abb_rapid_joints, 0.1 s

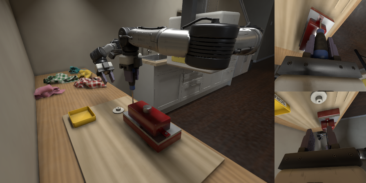R joints 70 66 -78 114 112 -59 -52, 457 -228 175, 0 67 -74, -100 0 0, 34. L joints 92 14 -87 107 93 -93 -161, 428 -30 233, 0 0 -100, -96 -29 0, 29. Torso joints 378. Base. Camera 750 484 427, -52 -76 -40, -82 57 -3
T_ROB_R: MoveAbsJ [70.2,65.7,-77.7,113.9,111.9,-58.6,-51.9], vmax, fine, tool0;
T_ROB_R: g_MoveTo 33.9;
T_ROB_L: MoveAbsJ [91.7,14.3,-86.9,106.6,92.6,-92.9,-160.9], vmax, fine, tool0;
T_ROB_L: g_MoveTo 28.9;
Set_torso [377.7];
Set_base [0.0,0.0,0.0];

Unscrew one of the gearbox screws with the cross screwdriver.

T_ROB_R: MoveAbsJ [70.2,65.7,-77.7,114.0,111.9,-58.5,-51.9], vmax, fine, tool0;
T_ROB_L: MoveAbsJ [91.4,14.4,-87.2,106.7,92.3,-92.7,-161.1], vmax, fine, tool0;
T_ROB_L: g_MoveTo 0.3;
